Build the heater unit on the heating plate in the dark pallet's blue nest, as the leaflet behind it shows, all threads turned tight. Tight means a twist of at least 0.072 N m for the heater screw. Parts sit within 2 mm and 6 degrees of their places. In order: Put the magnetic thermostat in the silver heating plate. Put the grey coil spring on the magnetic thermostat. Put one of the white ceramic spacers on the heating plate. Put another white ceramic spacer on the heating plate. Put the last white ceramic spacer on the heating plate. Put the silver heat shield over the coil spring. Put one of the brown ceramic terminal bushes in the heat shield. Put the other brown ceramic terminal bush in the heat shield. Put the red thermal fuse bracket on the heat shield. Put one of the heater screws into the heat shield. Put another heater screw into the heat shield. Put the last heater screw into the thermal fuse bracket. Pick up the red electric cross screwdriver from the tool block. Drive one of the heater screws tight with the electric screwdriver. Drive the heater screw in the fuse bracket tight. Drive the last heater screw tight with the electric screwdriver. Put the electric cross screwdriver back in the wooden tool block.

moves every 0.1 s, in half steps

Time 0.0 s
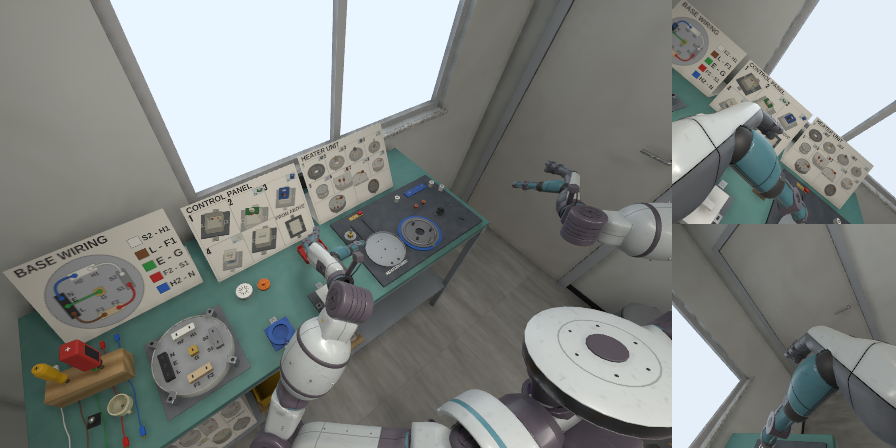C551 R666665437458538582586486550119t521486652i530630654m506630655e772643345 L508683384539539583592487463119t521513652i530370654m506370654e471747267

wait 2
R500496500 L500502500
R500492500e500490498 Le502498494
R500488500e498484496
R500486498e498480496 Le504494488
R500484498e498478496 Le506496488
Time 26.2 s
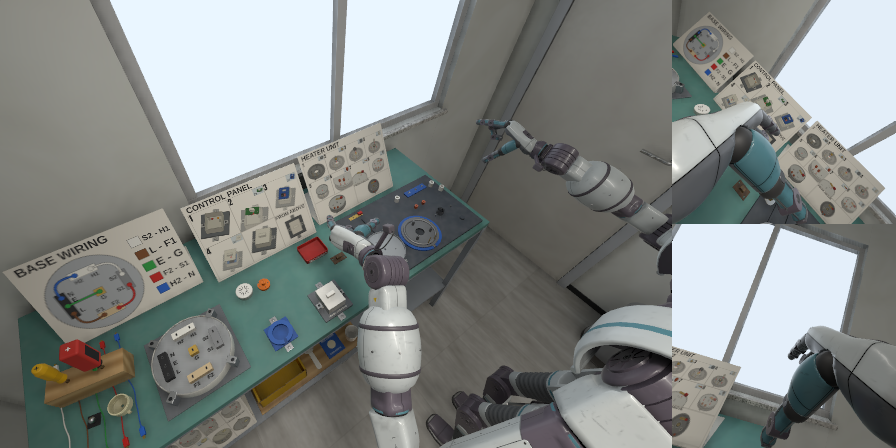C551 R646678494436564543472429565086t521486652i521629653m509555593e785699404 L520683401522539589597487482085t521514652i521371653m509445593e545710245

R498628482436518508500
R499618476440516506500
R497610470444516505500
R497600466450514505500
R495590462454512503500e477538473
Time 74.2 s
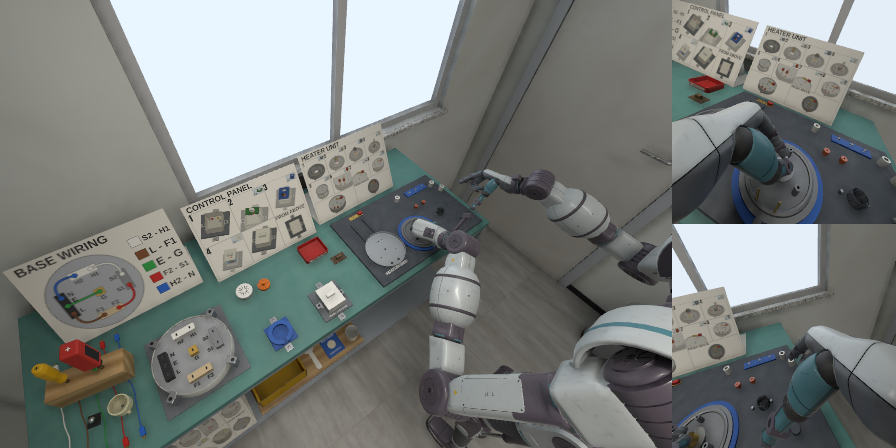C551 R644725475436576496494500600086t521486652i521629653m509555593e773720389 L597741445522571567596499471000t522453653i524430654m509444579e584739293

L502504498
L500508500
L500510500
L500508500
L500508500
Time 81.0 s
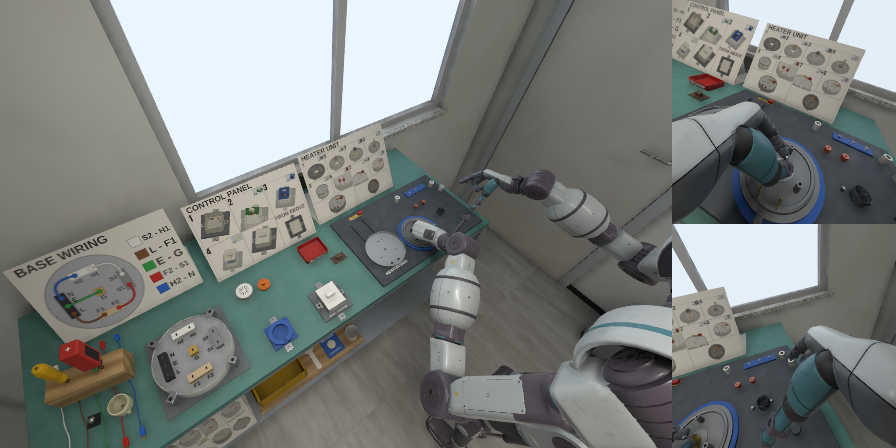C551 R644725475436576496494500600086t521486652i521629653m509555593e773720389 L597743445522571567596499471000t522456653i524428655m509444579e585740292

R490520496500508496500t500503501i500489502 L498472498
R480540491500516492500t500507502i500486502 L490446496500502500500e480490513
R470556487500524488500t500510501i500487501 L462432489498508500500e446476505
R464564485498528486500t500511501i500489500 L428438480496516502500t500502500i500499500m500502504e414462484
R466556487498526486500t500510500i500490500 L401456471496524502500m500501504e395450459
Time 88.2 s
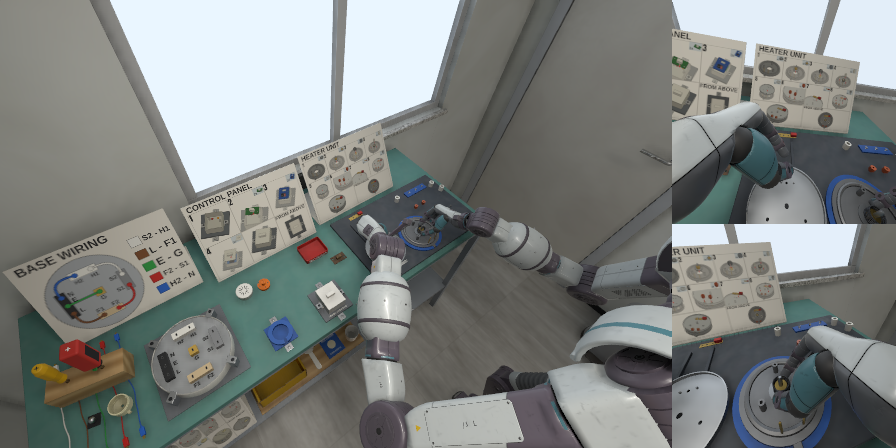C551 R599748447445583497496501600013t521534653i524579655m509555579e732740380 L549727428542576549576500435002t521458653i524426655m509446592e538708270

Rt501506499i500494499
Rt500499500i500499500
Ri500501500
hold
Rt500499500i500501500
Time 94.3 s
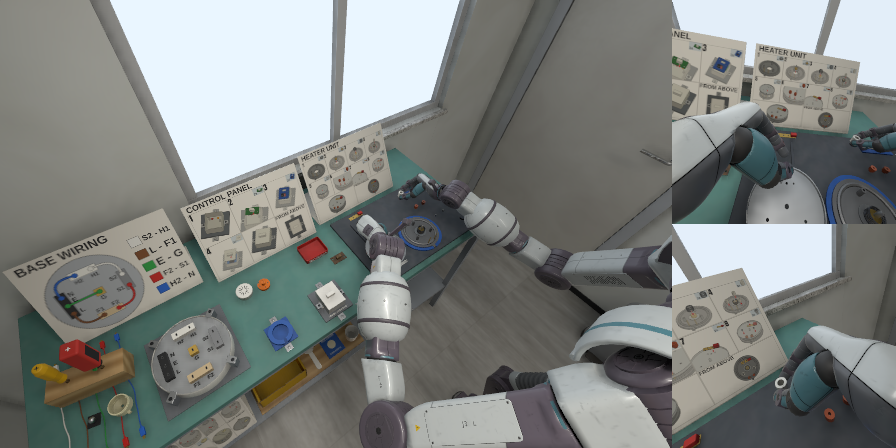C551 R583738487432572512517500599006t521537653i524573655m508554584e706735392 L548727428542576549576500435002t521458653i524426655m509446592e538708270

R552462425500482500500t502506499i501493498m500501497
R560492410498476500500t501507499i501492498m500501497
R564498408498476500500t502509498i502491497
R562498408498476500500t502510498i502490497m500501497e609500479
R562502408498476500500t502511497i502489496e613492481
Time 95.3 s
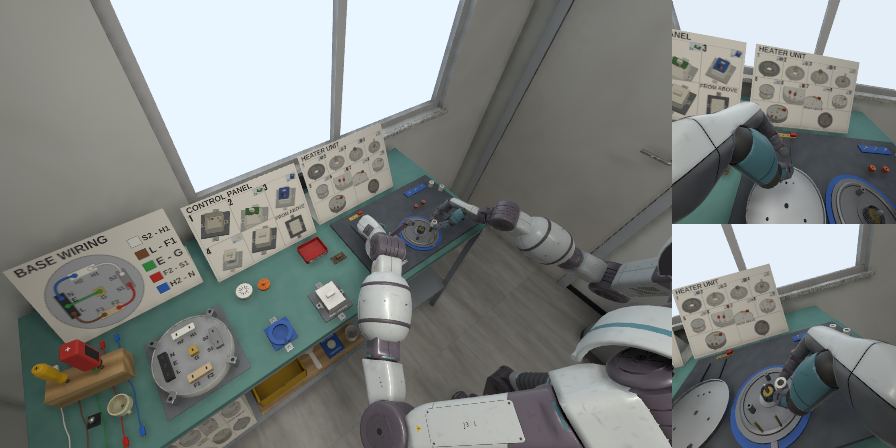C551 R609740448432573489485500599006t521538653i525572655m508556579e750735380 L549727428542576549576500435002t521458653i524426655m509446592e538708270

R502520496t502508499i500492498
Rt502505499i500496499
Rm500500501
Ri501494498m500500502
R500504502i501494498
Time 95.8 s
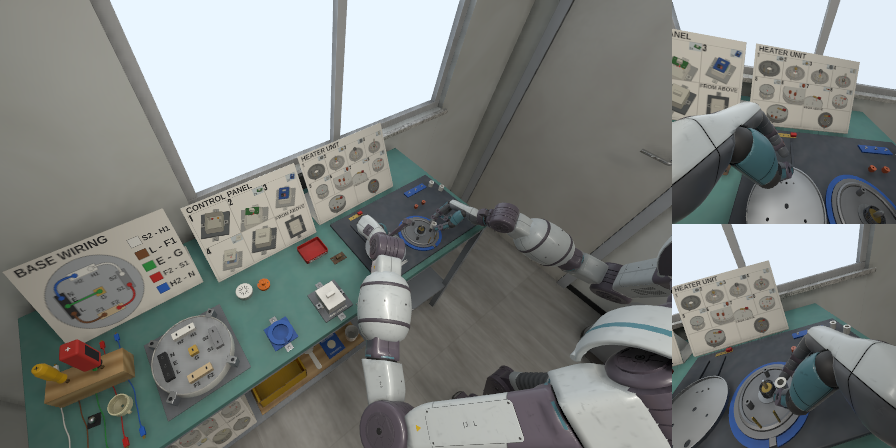C551 R609742447432572489484500599007t522537653i524573655m509555580e751735379 L549727428542576549576500435002t521458653i524426655m509446592e538708270

R500508504
R500510506
R500510504
R500510502
R500512498
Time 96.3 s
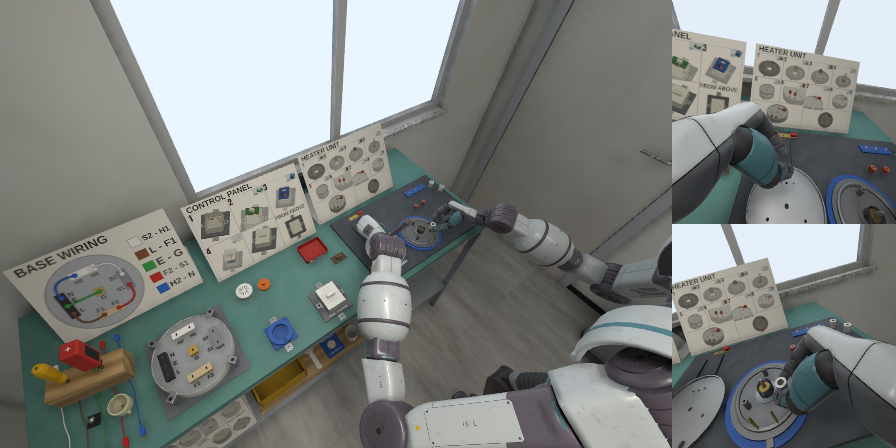C551 R609744448432572489484501599007t522537653i524573655m509556581e751736379 L549727428542576549576500435002t521458653i524426655m509446592e538708270

R500512498
R500510500
R500510502
R500510500e504498500
R500510500e504500500
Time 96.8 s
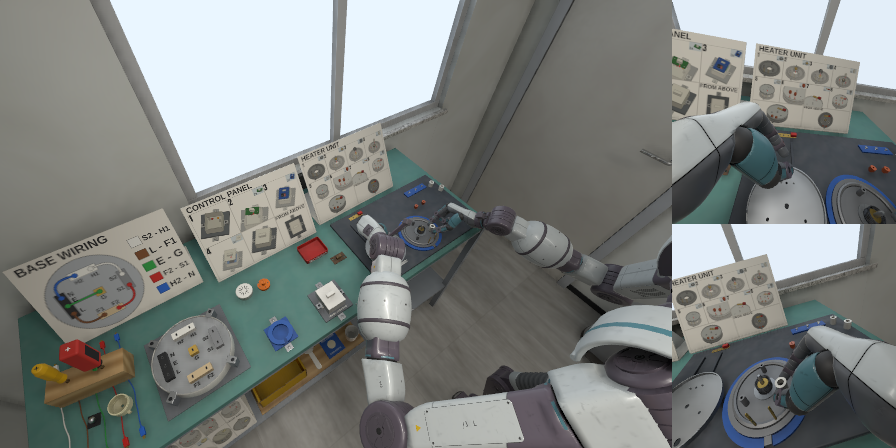C551 R609747448432572489484501599007t522537653i524573655m509556581e751736378 L549727428542576549576500435002t521458653i524426655m509446592e538708270

R500510500e502500498
R500512500e500502496
R500510500e500502496
R500510500e500502496
Re500500498
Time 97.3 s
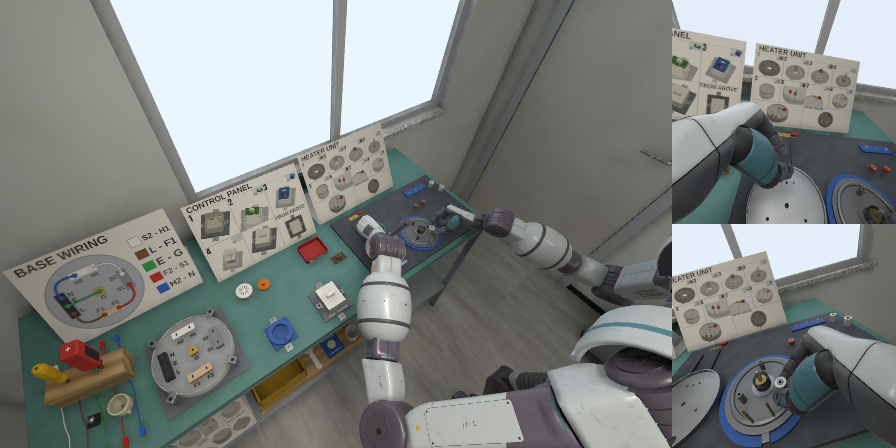C551 R609749448432572489484501599007t522537653i524573655m509556581e752736377 L549727428542576549576500435002t521458653i524426655m509446592e538708270

Rm500500501
Rt501505499
hold
Rt500503499i500497499
Rt500501500i500499500
Rt500499500i500501500
hold
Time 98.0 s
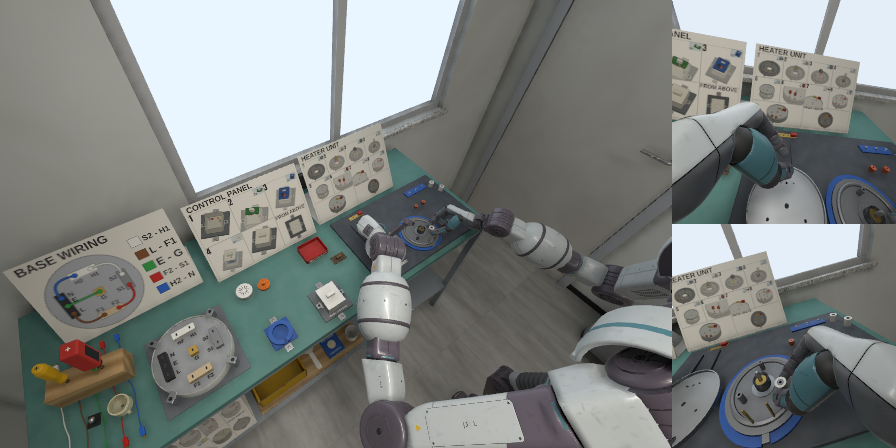C551 R609749448432572489484501599008t522536653i524574655m509556582e752736377 L549727428542576549576500435002t521458653i524426655m509446592e538708270

Rt500499500i500501500
Rt500499500i500501500m500500499
Rt500496500i499504500
Rt500495500
Ri500502500
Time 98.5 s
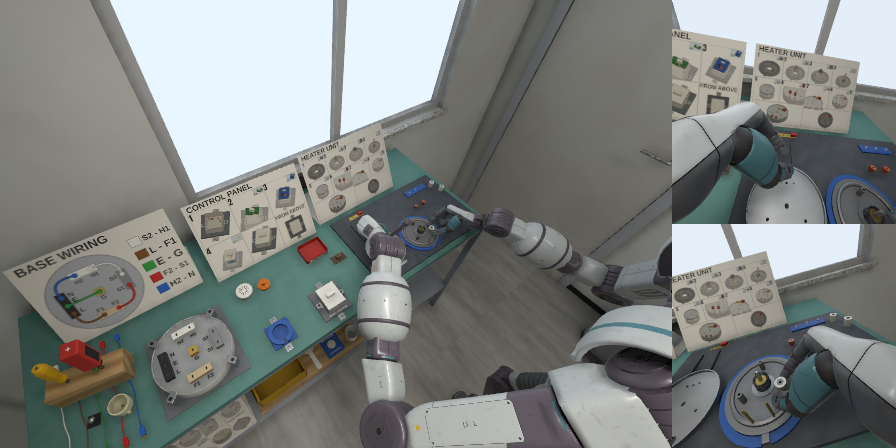C551 R609749448432572489484501599014t523532653i523578655m509556581e752736377 L549727428542576549576500435002t521458653i524426655m509446592e538708270

Rt500497500
hold
Rt500499500
Rt500501500
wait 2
R500476500t499498500i499505500m500500502
R502448502t499495500i499509499m500501505
R506424518502500498500t499496500m500499508
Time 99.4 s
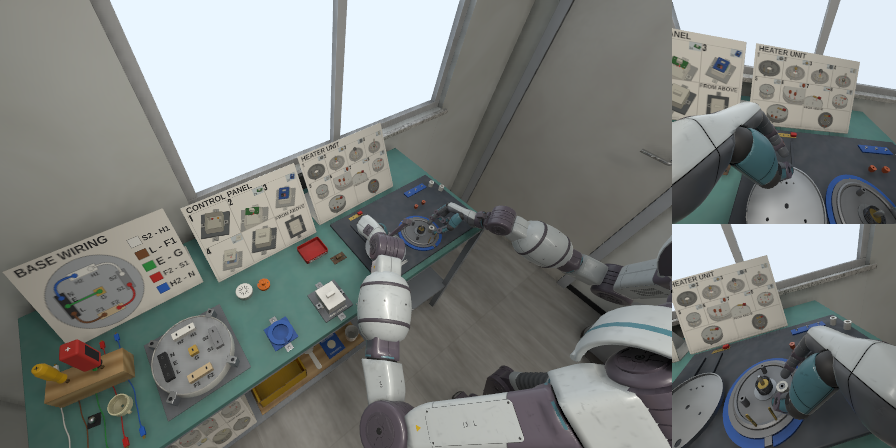C551 R609744448432572489484500599019t522529653i523582655m509556583e751735379 L549727428542576549576500435002t521458653i524426655m509446592e538708270

R511424538500502494500t499499500i499504500m500500505
R520446569500502490500m500500503e498466572
R528474593502502486500t500502500m500500503
R531494603502502484500m500500503
R531498605502502484500t500501500
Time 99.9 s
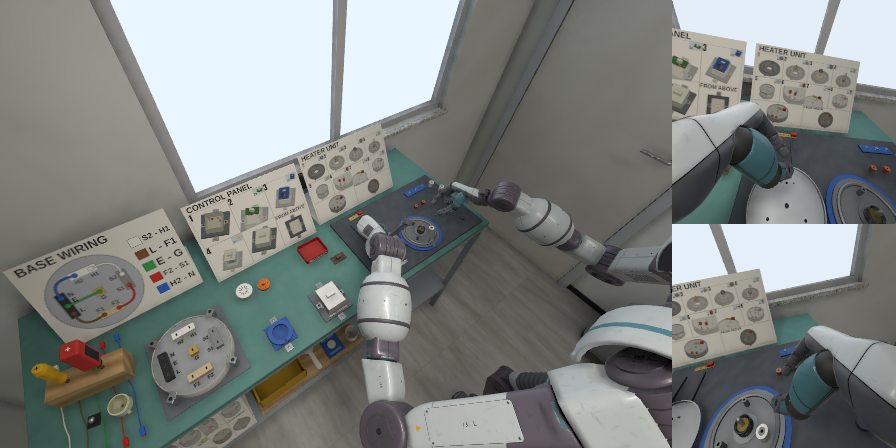C551 R615733466438578491486500599022t522529653i522587655m509555590e750728395 L549727428542576549576500435002t521458653i524426655m509446592e538708270

R533498603502504484500m500500502
R533498603502504484500
R531498603502504484500
R531500603502504484500m500499501e489460556
R531500603502504484500
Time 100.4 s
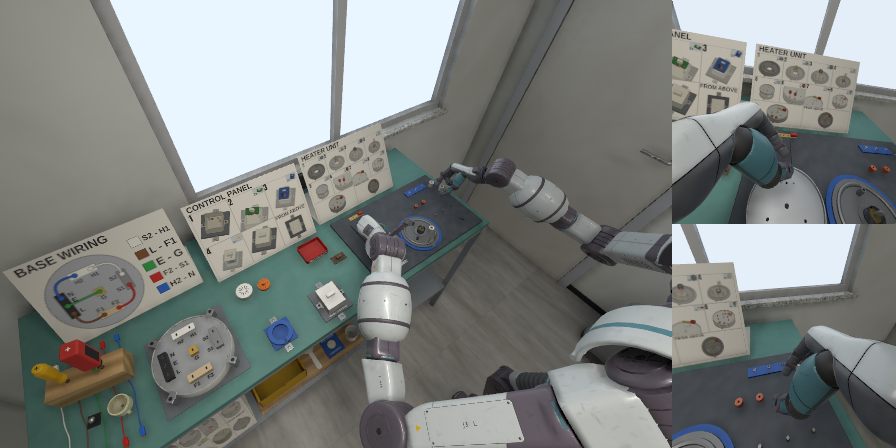C551 R623733493450586494489501599021t522529653i522587655m509555592e748718409 L549727428542576549576500435002t521458653i524426655m509446592e538708270

R531502603502504484500m500500501
R530512595502502484500
R526528583502502484500
R518536560502504488500
R511534540502504492500
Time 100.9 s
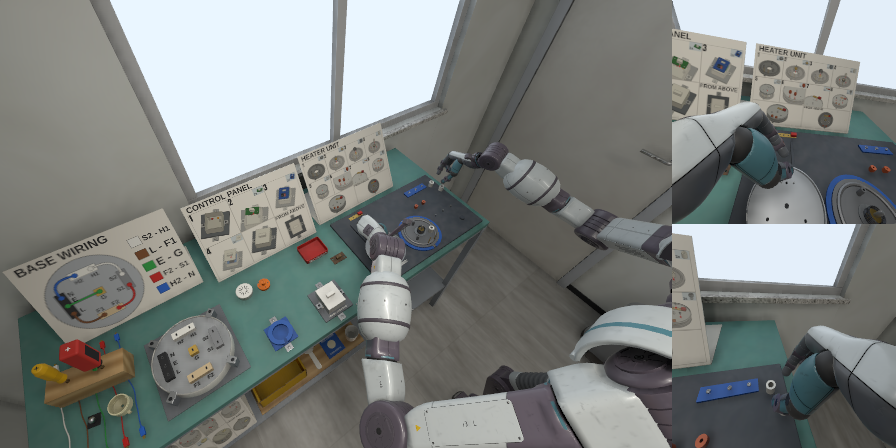C551 R631738516461592495491501600021t522529653i522587655m509554593e742711419 L549727428542576549576500435002t521458653i524426655m509446592e538708270

R504522518
R502508506502500498500
hold
hold
R488516498
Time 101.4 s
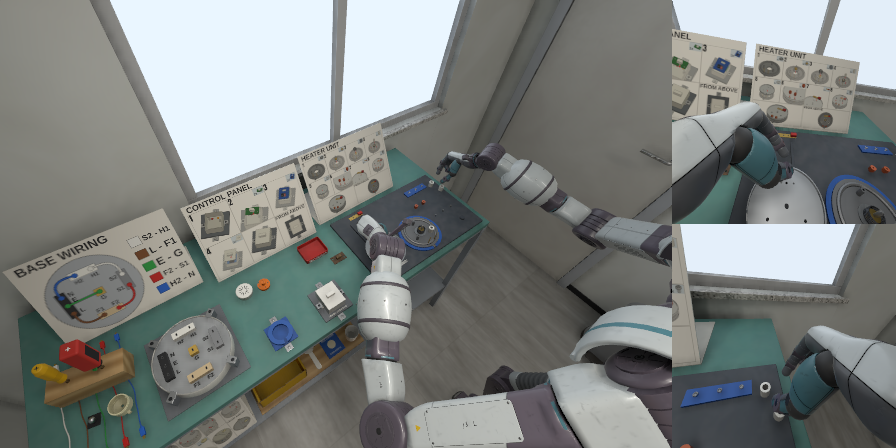C551 R631741518463593496491501600021t522529653i522587655m509554593e741711419 L549727428542576549576500435002t521458653i524426655m509446592e538708270

R478530495
R472538495
R474532497
R476528497
R480524497
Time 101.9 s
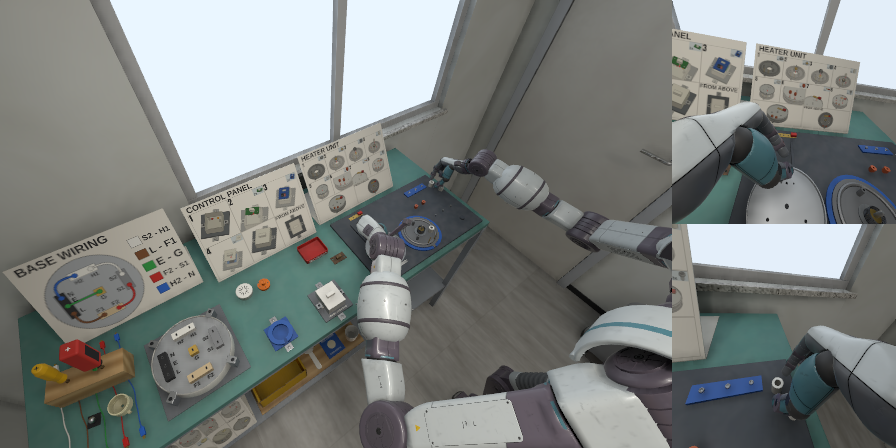C551 R625749518463593496491501600021t522529653i522587655m509554593e735714418 L548727428542576549576500435002t521458653i524426655m509446592e538708270

R488514500
R496506500
hold
hold
R500500500t500503500i501496500
Rt500505500i501494500
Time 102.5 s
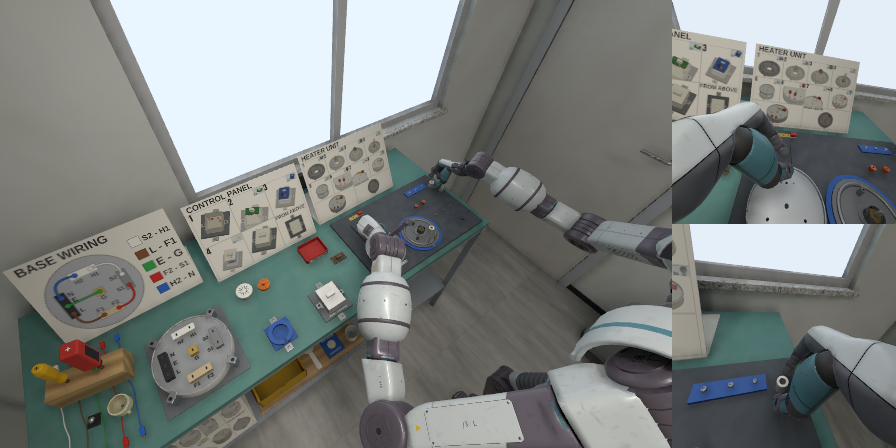C551 R624751517463593496491500600020t522530653i523586655m509554593e734714418 L549727428542576549576500435002t521458653i524426655m509446592e538708270

Ri501494500
Rt499504500i500494500
Rt499504500i500494500
Rt500504500i501494500
Rt500504500i501494500
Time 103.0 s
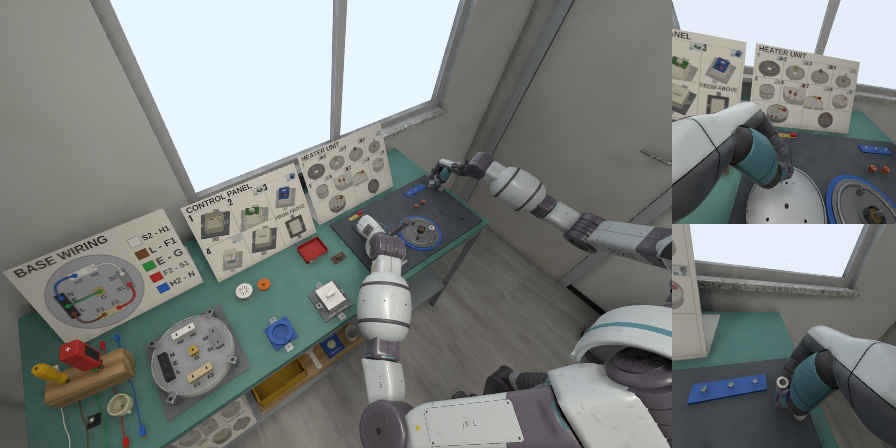C551 R624751517463593496491500600008t521537653i524576655m509555593e734714418 L549727428542576549576500435002t521458653i524426655m509446592e538708270

Rt500504500i501494500
Rt500502500i500497499m500500499
Rt501506498i501493497m500500497
Rt501511497i501489496m500499496
Rt501512496i502489496m500500496
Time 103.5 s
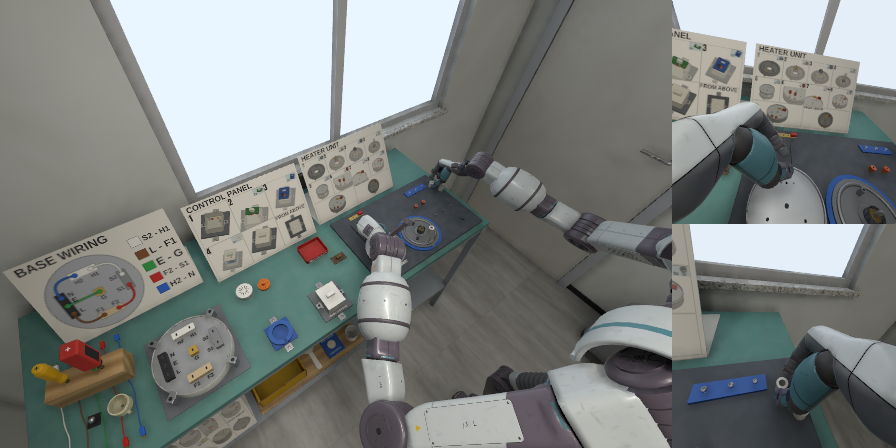C551 R624751517463593496491500600005t521538653i524573655m509554591e734714418 L549727428542576549576500435002t521458653i524426655m509446592e538708270

R500486500t501512497i502489497m500500496
R500460500m500500496
R496434492502498500500m500500496e510480516
R489422476500492500500m500500496
R481434454500482500500
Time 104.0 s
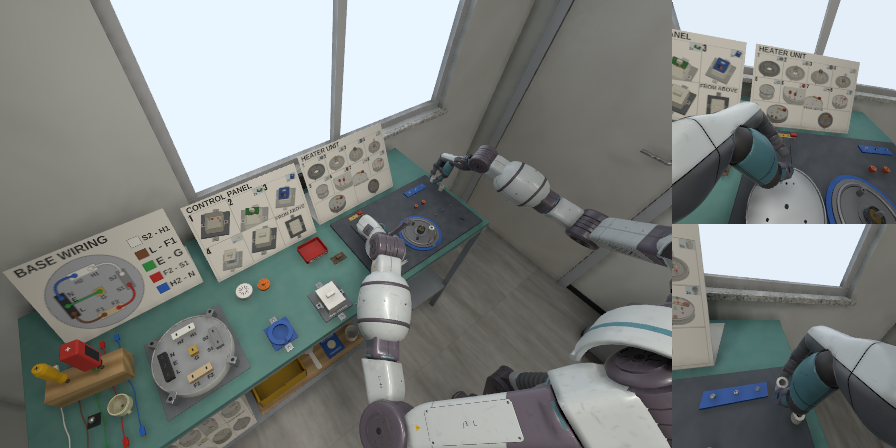C551 R623739515463593496489500599005t521539653i524573655m509555584e735711420 L549726428542576549576500435002t521458653i524426655m509446592e538708270

R474462433500472500500m500500496
R468488419498464500500
R462498411498460500500
R462500409498460500500m500501498
R460500407498460500500
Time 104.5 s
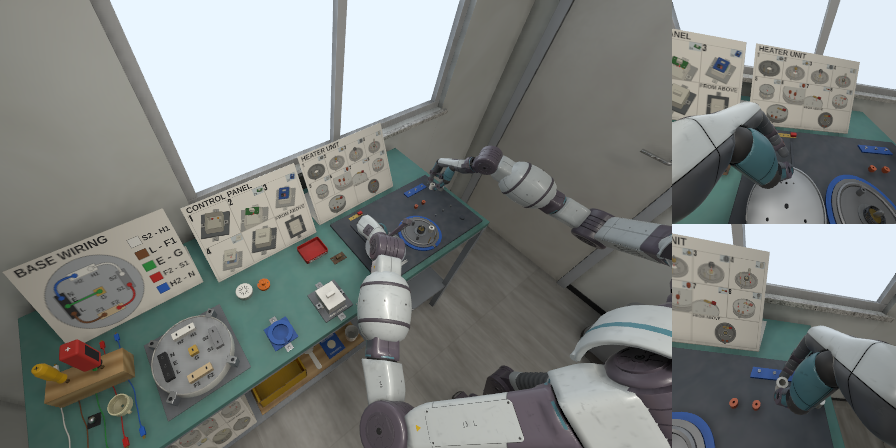C551 R615734495466593486461500592005t521539653i524573655m509555580e740711419 L549727428542576549576500435002t521458653i524426655m509446592e538708270

R460500407498460502500
R460500407498460502500
R460504407498460500500
R460502407498460500500
R460502407498460500500
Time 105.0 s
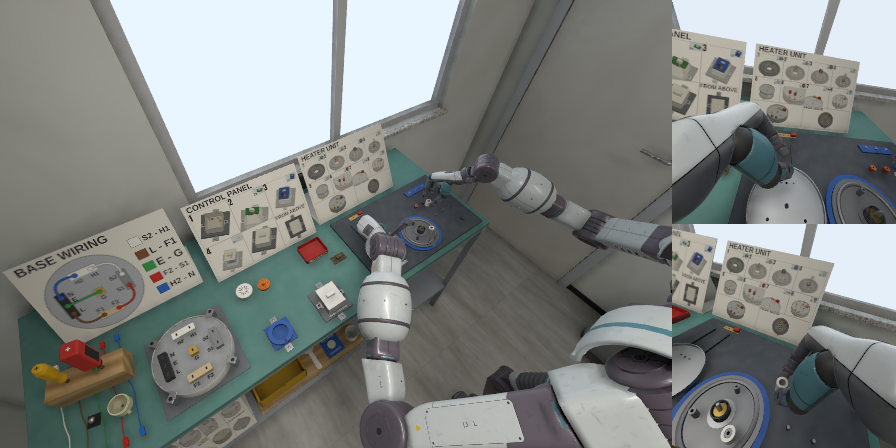C551 R605734470473593475432500573005t521539653i524573655m509556579e740711419 L549727428542576549576500435002t521458653i524426655m509446592e538708270

R460500407498460502500
R458500407498460502500
R458500407498460500500
R460504411498462500500
R464510419498464500500
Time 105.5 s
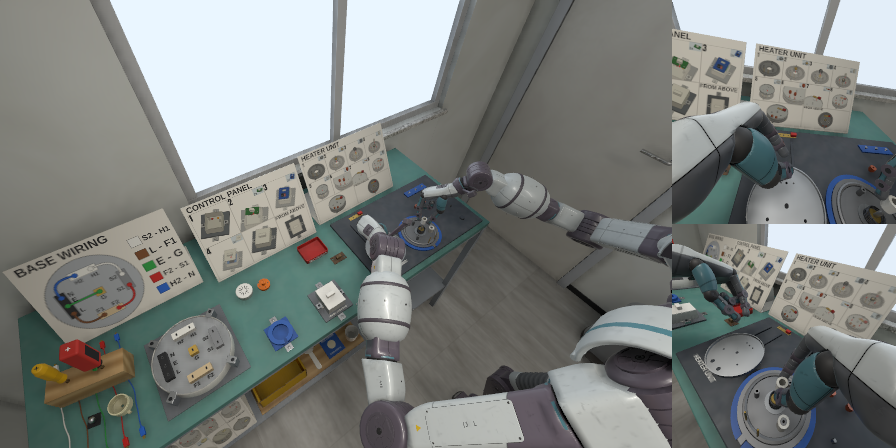C551 R596735446483593467411500546005t521539653i524573655m509556579e734712420 L549727428542576549576500435002t521458653i524426655m509446592e538708270

R474522439498472500500
R485534466
R494534486
R500520496
hold
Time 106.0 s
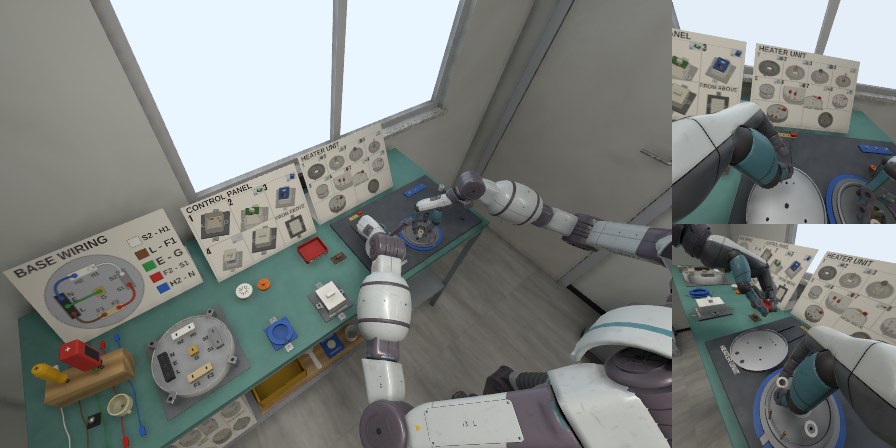C551 R592741438488593465406500534005t521539653i524573655m509556579e731715418 L549727428542576549576500435002t521458653i524426655m509446592e538708270

hold
hold
R498502500
R498504502
R498508502
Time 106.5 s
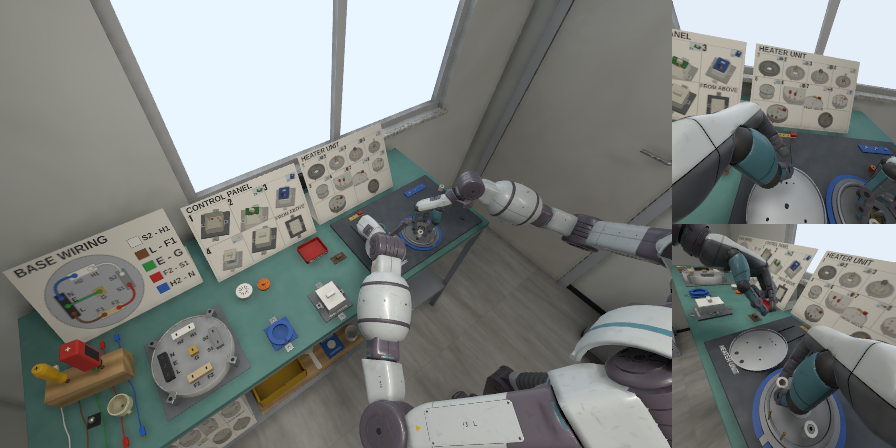C551 R592741438487593465406500534005t521539653i524573655m509556579e731715418 L549727428542576549576500435002t521458653i524426655m509446592e538708270

R498510502
R500512500
R500510500
R500510500
R500510500
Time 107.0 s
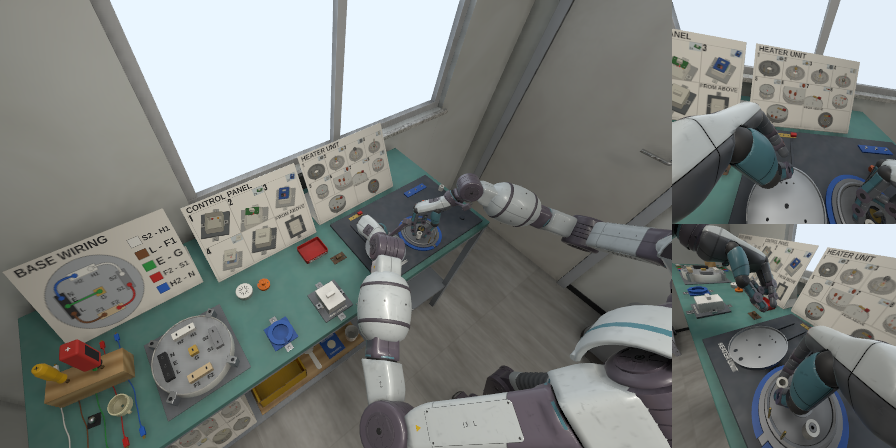C551 R592744438487593465406500534005t521539653i524573655m509556579e731715417 L549727428542576549576500435002t521458653i524426655m509446592e538708270

R500510500
R500510500
R500510500
R500512500
R500510500
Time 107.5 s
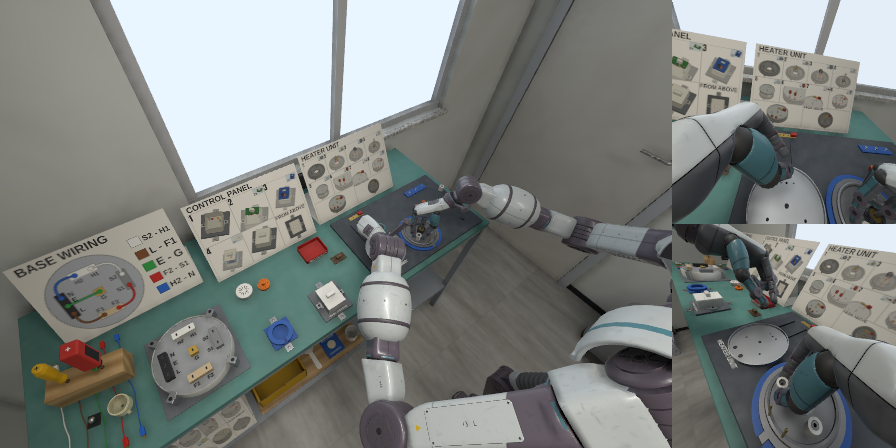C551 R592747438488593465406500534005t521539653i524573655m509556579e731716416 L549727428542576549576500435002t521458653i524426655m509446592e538708270

R500510500
R500508500
Rt502511497
hold
hold
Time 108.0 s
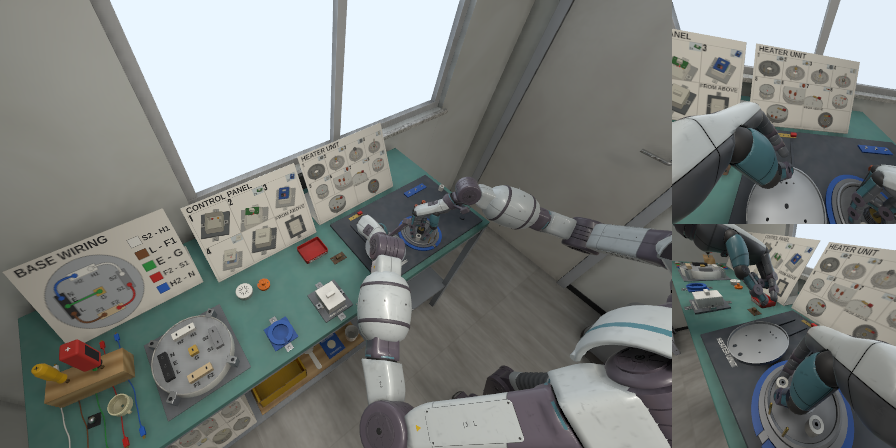C551 R592748438487593465406500534005t522539653i524573655m509556579e731717416 L549727428542576549576500435002t521458653i524426655m509446592e538708270

Rt501506499i501494499
Rt499500500i500499500
Rt500499500i500501500
hold
Rt500499500i500501500
hold
Rt500496500i499504500
Ri499505499
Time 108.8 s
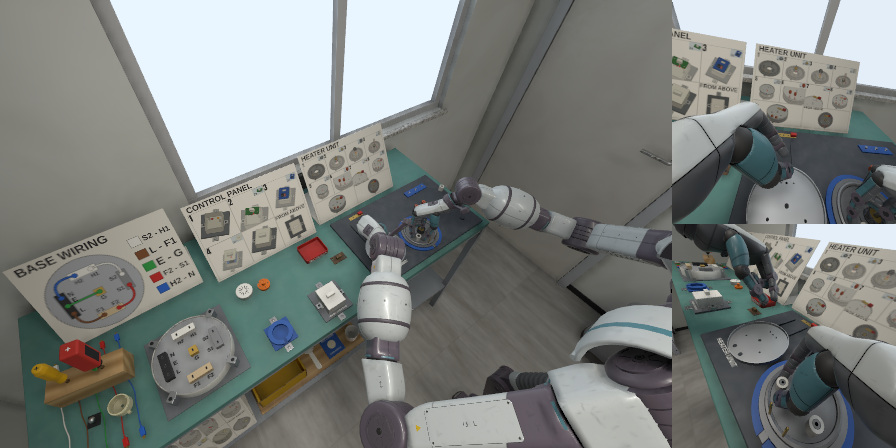C551 R592748438487593465406500534011t521535653i524577655m509556579e731717416 L549727428542576549576500435002t521458653i524426655m509446592e538708270

Rt500498500
Ri500501500
Rt500502500
hold
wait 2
R500474500m500500501
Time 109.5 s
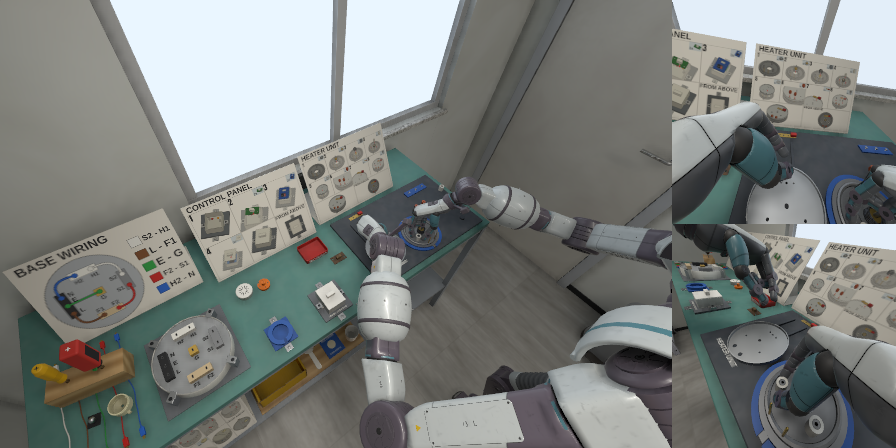C551 R592748438488593465406500534012t521535653i524579655m509556579e731717416 L549727428542576549576500435002t521458653i524426655m509446592e538708270

R502446502t500496500i499506500m500500502
R510426514500508502500t500494500i499508500m500499509
R525430529496518502500m500499506e526476519
R543452547492536504500m500499505
R556476563490548506500m500500503
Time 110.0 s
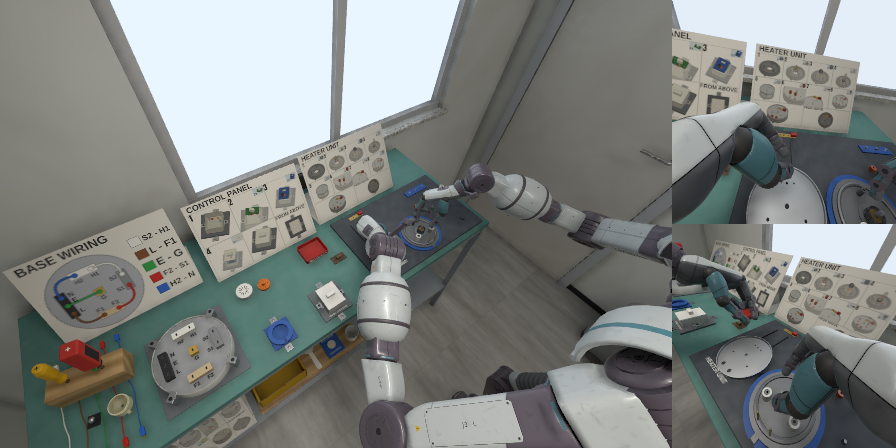C551 R596733444481592465412500547020t521530653i523587655m509554586e736712419 L548727428542576549576500435002t521458653i524426655m509446592e538708270

R564498568490556506500
R566500572492558508500m500500503
R566502572492558510500m500500503
R566502574494556510500
R566504572494556510500m500500503
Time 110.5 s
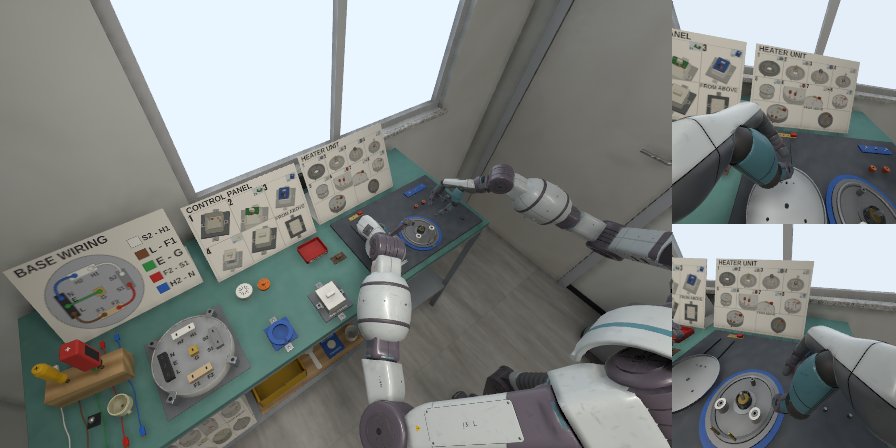C551 R612732463459587473445500583021t521529653i523587655m509554591e752716410 L549727428542576549576500435002t521458653i524426655m509446592e538708270

R564502572496558510500
R564504570498558510500
R562502570498558510500
R562504570500558510500
R562504570500558510500
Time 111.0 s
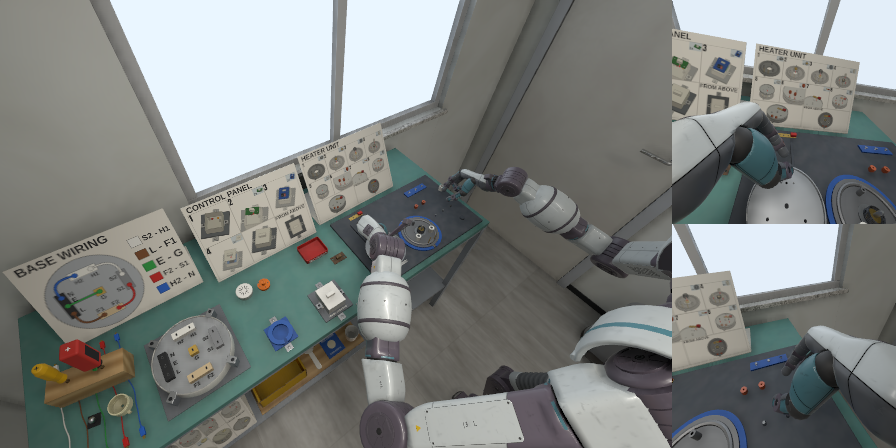C551 R629732484441581498497500600021t521529653i523587655m509554593e755724398 L549727428542576549576500435002t521458653i524426655m509446592e538708270

R562506568502560510500
R560508568504560510500e461542453
R553520559506556510500e453542455
R545530551506552508500e447540455
R531540535504542506500
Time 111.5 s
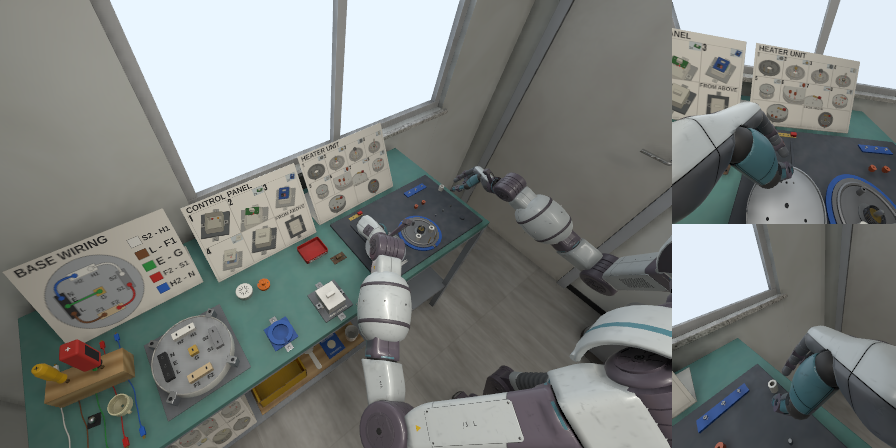C551 R643736500440574529544501590021t521529653i523587655m509554593e746734387 L549727428542576549576500435002t521458653i524426655m509446592e538708270

R519532526504532504500
R510524512502520502500
hold
hold
hold
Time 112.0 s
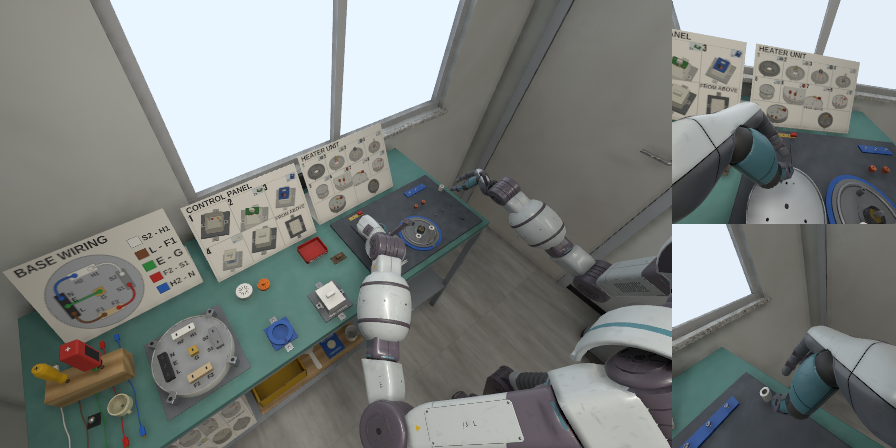C551 R645740503442573537554500584021t521529653i523587655m509554593e740737382 L549727428542576549576500435002t521458653i524426655m509446592e538708270

hold
hold
R488512508
R478524515
R470532519
R470532519
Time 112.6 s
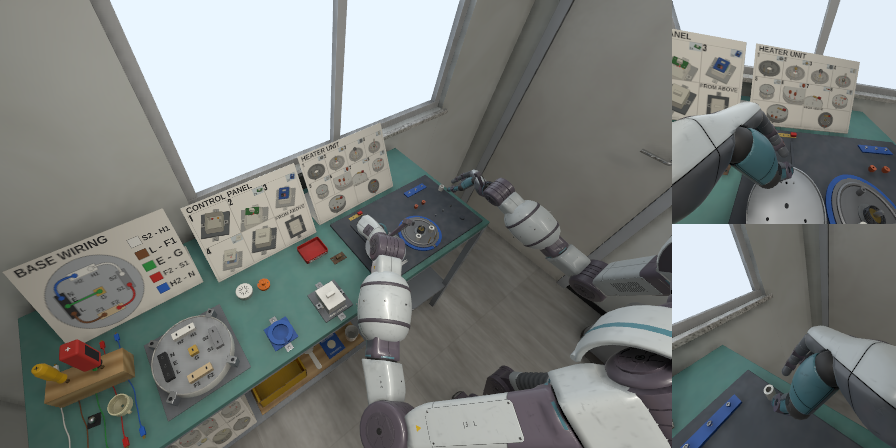C551 R641744506442573536554500584021t521529653i523587655m509554593e736738383 L549727428542576549576500435002t521458653i524426655m509446592e538708270

R472528517
R474522517e478500509
R478520513e482498510
R482520512e484500508
R488510508
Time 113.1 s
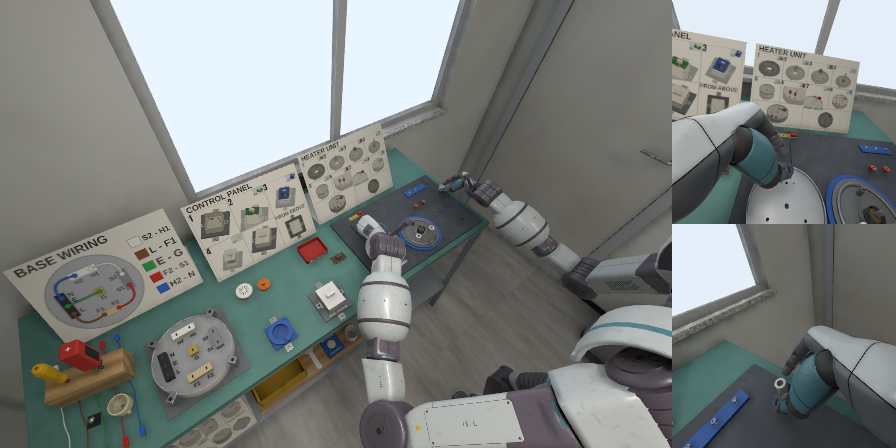C551 R635750510442573537554500584021t521529653i523587655m509554593e730738385 L549727428542576549576500435002t521458653i524426655m509446592e538708270

hold
hold
hold
hold
hold
Rt500503500i500495500
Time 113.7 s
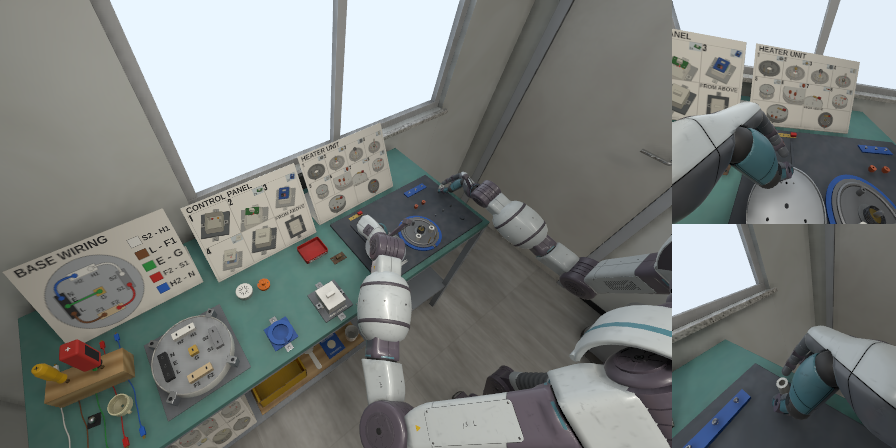C551 R634750510442573537554500584021t521529653i523587655m509554593e729738385 L549727428542576549576500435002t521458653i524426655m509446592e538708270

Rt500505500i500493500
Ri500493500
Rt500504500i501493500
Rt500504500i501493500
Rt500504500i501493500
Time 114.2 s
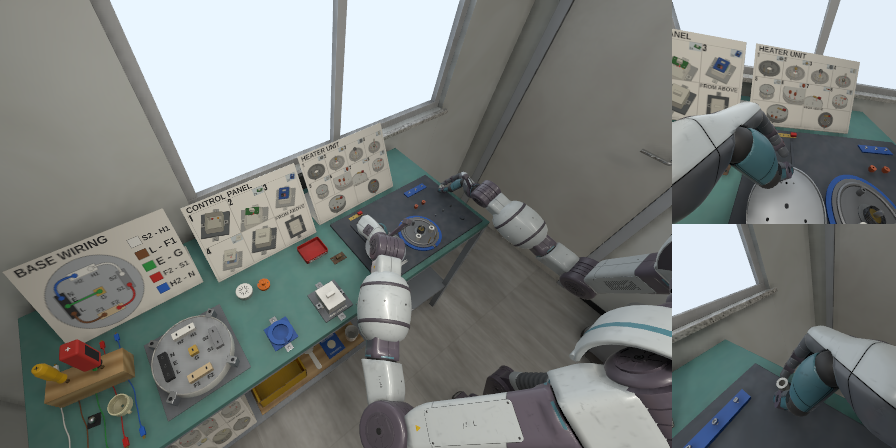C551 R634750510442573537554500584010t521536653i523577655m509554593e729738385 L549727428542576549576500435002t521458653i524426655m509446592e538708270

Rt500504500i501493500
Rt500501500i500496499
Rt500506498i501493497m500500498
Rt501510497i502490496m500499496
R500488500t501512496i502489496
